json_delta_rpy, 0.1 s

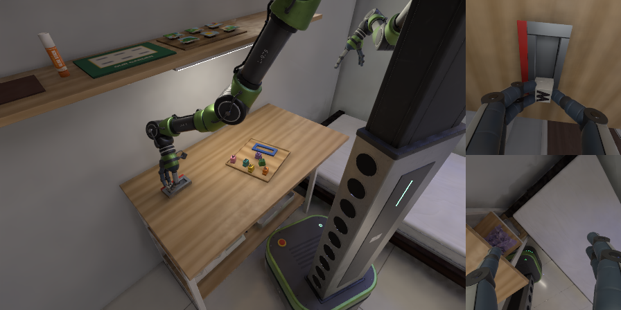R 599 -519 250, 4 -2 -100, -24 -97 1, 126, tips 0 -75 146, 12 74 147, -12 74 147. L 325 617 50, -8 24 -97, -92 -39 -2, 20, tips 0 19 145, 12 -18 147, -12 -18 147. Base. Camera -402 592 757, 72 -26 -65, -39 -92 -6

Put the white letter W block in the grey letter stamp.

{"left": {"position": {"x": -0.3, "y": 1.4, "z": -1.7}, "grip": 0.04}}
